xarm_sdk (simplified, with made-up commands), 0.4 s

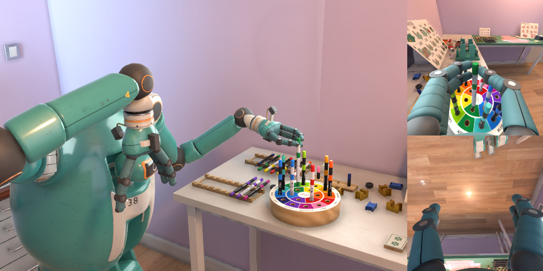R 303 -189 334, 0 0 -100, 18 98 0, 126, tips 0 -75 146, 12 74 147, -12 74 147. L 439 481 225, 93 -34 -17, -34 -94 0, 8, tips 0 13 146, 12 -12 146, -12 -12 147. Base. Camera 829 -924 764, -44 84 -33, 89 45 -5
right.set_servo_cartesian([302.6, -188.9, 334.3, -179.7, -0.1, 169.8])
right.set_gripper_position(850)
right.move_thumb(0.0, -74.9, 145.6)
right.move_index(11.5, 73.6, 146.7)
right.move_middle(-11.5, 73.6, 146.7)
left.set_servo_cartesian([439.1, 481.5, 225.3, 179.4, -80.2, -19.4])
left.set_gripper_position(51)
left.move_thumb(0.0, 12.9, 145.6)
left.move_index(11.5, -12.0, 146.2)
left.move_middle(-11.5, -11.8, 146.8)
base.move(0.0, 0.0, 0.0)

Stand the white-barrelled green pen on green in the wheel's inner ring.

right.set_servo_cartesian([302.4, -189.0, 334.4, -179.6, -0.2, 169.9])
left.set_servo_cartesian([439.4, 480.5, 214.0, 183.7, -79.0, -23.5])
left.set_gripper_position(0)
left.move_thumb(0.0, 6.3, 143.1)
left.move_index(11.5, -8.8, 145.0)
left.move_middle(-11.5, -6.5, 145.0)
base.move(-0.1, 0.0, 0.0)
